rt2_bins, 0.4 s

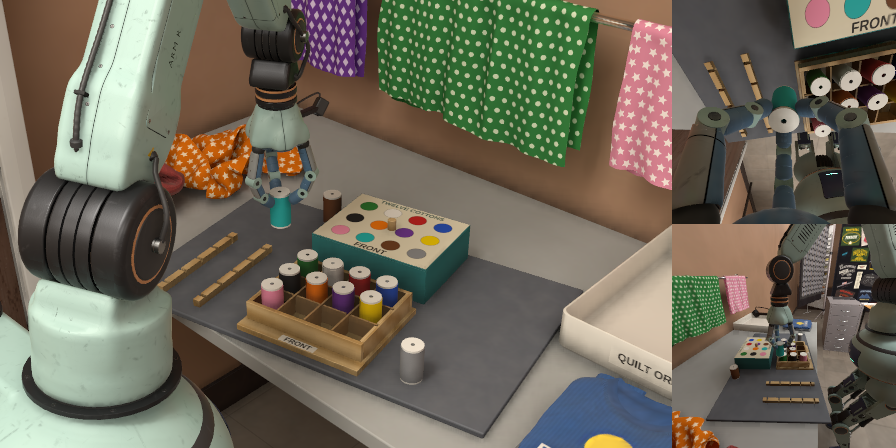R 401 185 941, 1 1 -100, -51 -86 -2, 27, tips 0 -22 146, 19 11 146, -18 10 146. Base. Camera -447 -712 1603, 64 59 -50, 68 -74 0

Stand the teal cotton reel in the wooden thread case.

0 86 66 127 128 128 128 234 128 128 128 128 128 128 128 128 128 128 128 128
